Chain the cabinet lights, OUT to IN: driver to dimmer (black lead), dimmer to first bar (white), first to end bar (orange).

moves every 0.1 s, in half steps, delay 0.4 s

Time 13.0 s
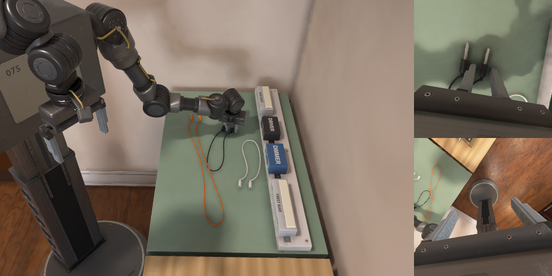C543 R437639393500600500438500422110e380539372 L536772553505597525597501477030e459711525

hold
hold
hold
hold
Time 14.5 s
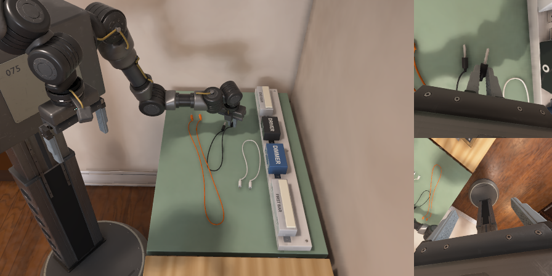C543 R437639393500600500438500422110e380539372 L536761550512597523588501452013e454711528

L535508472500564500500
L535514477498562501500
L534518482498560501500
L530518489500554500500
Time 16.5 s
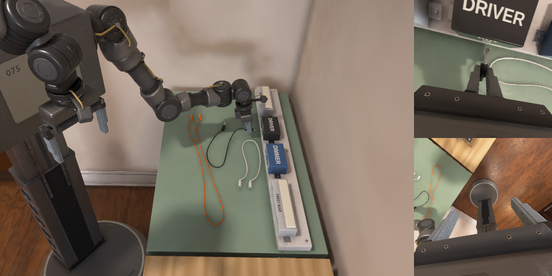C543 R437639392500600500438500422110e380539372 L555762543525597500500500400013e468708517

L524500499
L529500498
L531498499
L532500501
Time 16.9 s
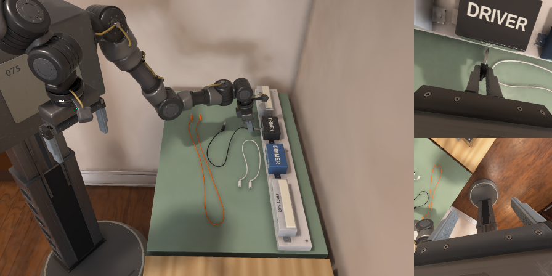C543 R437639393500600500438500422110e380539372 L557762544525597500500500400013e469707518

L534500500
L536500499
L537500501
L535500502
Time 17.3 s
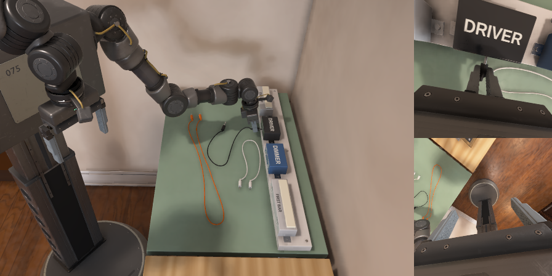C543 R437639392500600500438500422110e380539372 L562762544525597500500500400013e474705519

L528498501
hold
L528498501
hold
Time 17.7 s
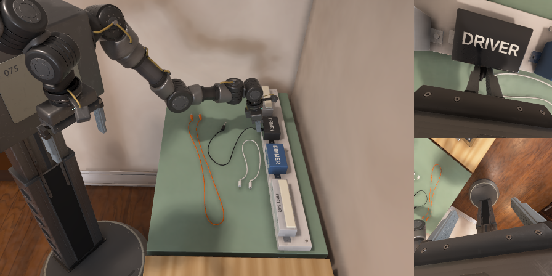C543 R436639392500600500438500422110e380539372 L565762544523597500500500400013e479701521

hold
L512498501
L498498501
L496498500
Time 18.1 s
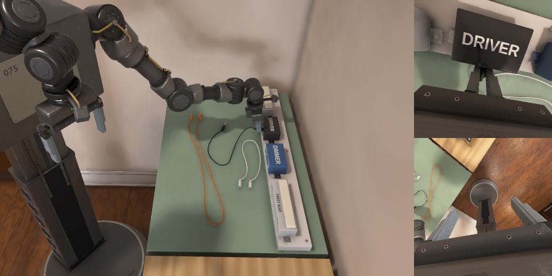C543 R436639393500600500438500422110e380539372 L565762544522598500500500400013e480700522

L496498500
hold
hold
hold
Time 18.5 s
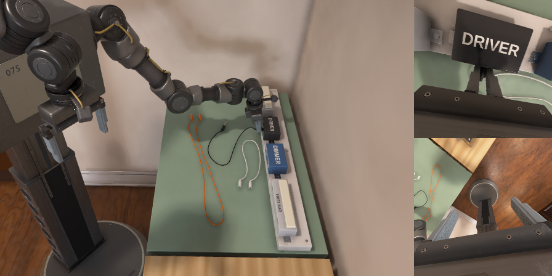C543 R438639393500600500438500422110e380539372 L565762544524597500500500400013e479702521

L498498501500500500500 B500500500
L498498501
hold
hold
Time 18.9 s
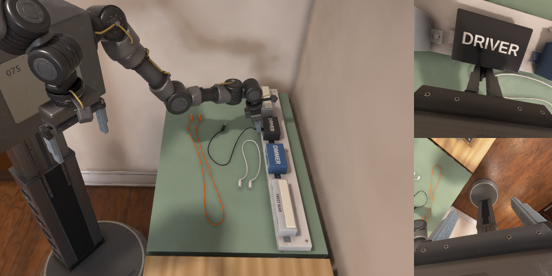C543 R437639392500600500438500422110e380539372 L565762544525597500500501400013e478702521

hold
hold
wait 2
L500500500500500500516
hold
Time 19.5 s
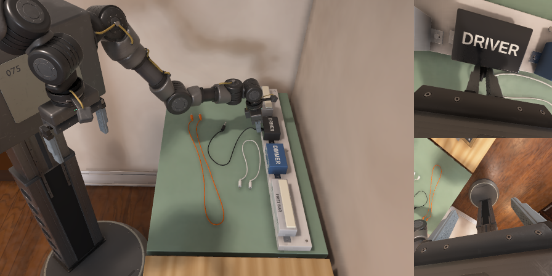C543 R437639392500600500438500422110e380539372 L565762544524597500500501400013e478702521

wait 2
L496492500500498500500
L483468502499488498500
L465446507499476498500
L447448512501456497500
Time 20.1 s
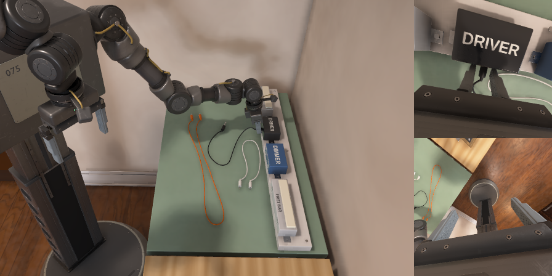C543 R437639392500600500438500422110e380539372 L565762544524597500500500400029e478702521

L437464518502440499500
L432484520500432500500
L432496525500432500500
L430504526500430500500
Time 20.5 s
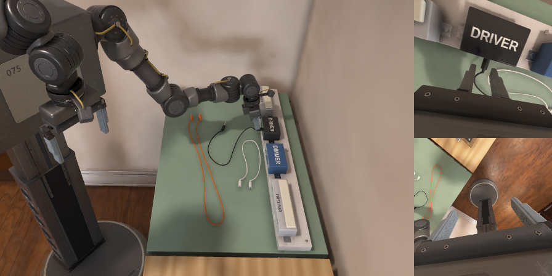C543 R438639392500600500438500422110e380539372 L561756545525597503511500401029e475705519

L429508524501430502500
L430516521500430500500
L433522519500434500500
L441526517500440500500
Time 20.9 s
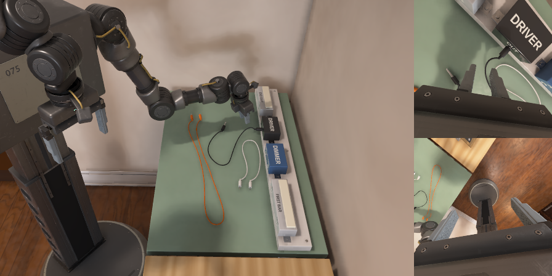C543 R437639392500600500438500422110e380539372 L548752549522596514553500415029e463710521

L451526515500448500500
L461526512500456500500
L469522510501468502500
L482512505501482502500
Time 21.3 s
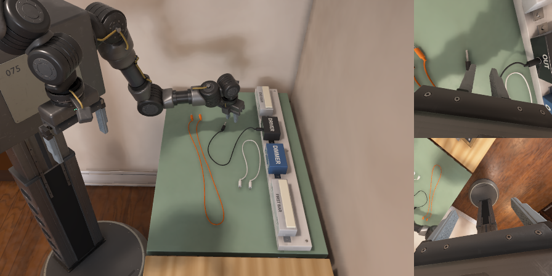C543 R437639392500600500438500422110e380539372 L534756553513596523586500449029e452712528

hold
L500500500
hold
hold
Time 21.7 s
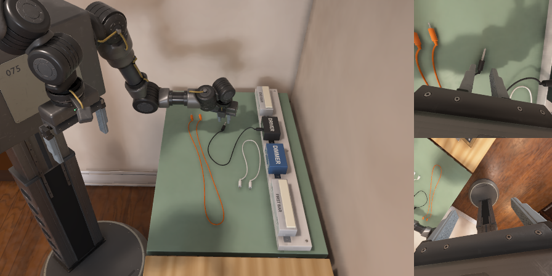C543 R437639392500600500438500422110e380539372 L527760555506596526596501474029e448712532

L500516500499504498500
L500540500497508499500
L500554500497510499500
L501552497
L501536497
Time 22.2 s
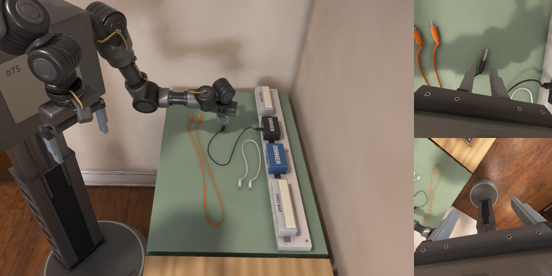C543 R437639392500600500438500422110e380539372 L527761555506596526597501475029e448712532

L500520500
hold
hold
L500498500500500500470
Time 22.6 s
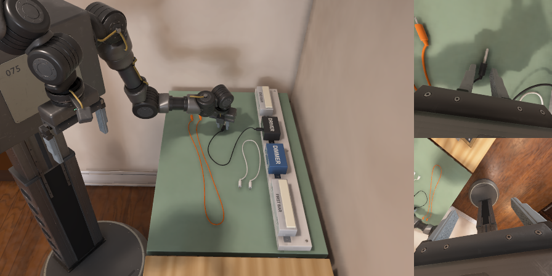C543 R437639392500600500438500422110e380539372 L527771555508597524595500470029e448713526

hold
hold
L500500500
hold
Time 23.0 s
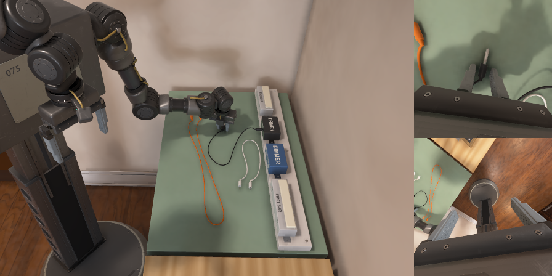C543 R437639392500600500438500422110e380539372 L527772555508597524595500470029e448713525

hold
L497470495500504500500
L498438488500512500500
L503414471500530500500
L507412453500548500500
